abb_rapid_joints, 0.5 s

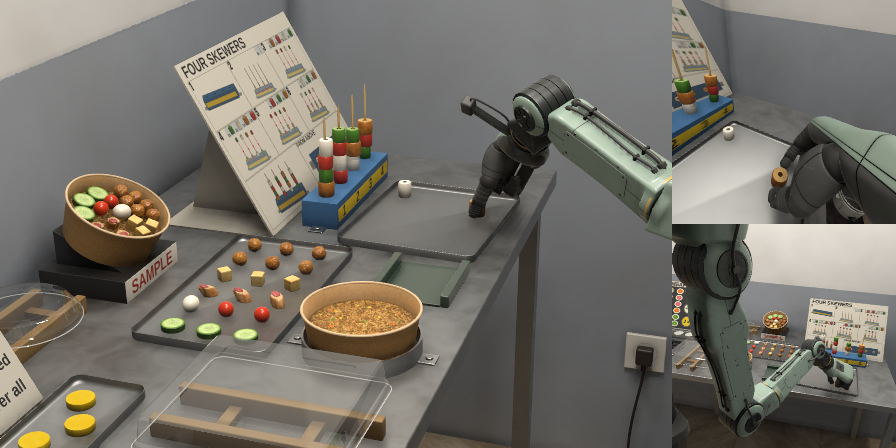R joints 0 3 108 -21 -72 67, 632 -40 29, 36 23 -91, 53 -85 -1, 19, tips 19 30 149, 20 83 150, 8 52 89, -13 49 79. Torso joints 636. Base. Camera -542 1154 672, 73 -56 -38, -62 -79 -2
MoveAbsJ [-0.5,2.7,107.7,-20.6,-72.1,66.8], vmax, fine, tool0;
g_MoveTo 18.5;
Set_thumb [19.3,29.8,148.8];
Set_index [20.3,82.8,150.0];
Set_middle [8.3,52.0,89.4];
Set_ring [-13.3,48.7,79.5];
Set_torso [635.8];
Set_base [0.0,0.0,0.0];

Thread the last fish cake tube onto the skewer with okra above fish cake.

MoveAbsJ [-0.5,2.6,107.6,-20.7,-71.8,66.9], vmax, fine, tool0;
g_MoveTo 9.6;
Set_thumb [19.3,35.8,148.8];
Set_index [20.4,76.8,150.1];
Set_middle [8.2,52.1,89.6];
Set_ring [-13.2,48.9,79.0];
